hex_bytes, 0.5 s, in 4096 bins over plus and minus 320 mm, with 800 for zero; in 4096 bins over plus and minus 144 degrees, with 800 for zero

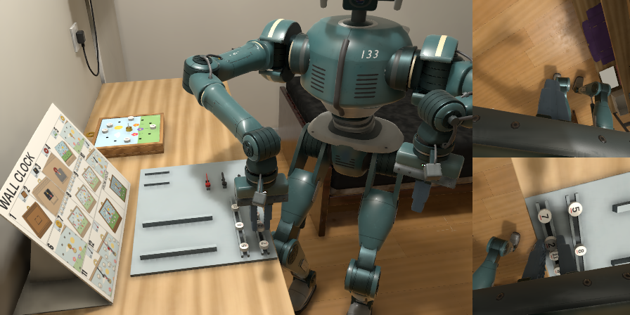R 37 639 758, -1 100 0, -99 -1 -14, 18. L 352 542 692, 0 100 1, -83 0 55, 0. Base. Camera 690, -1 52 85, 100 3 0

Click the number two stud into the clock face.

5C39576D9800800800FF6800800800800800800FFF800800800
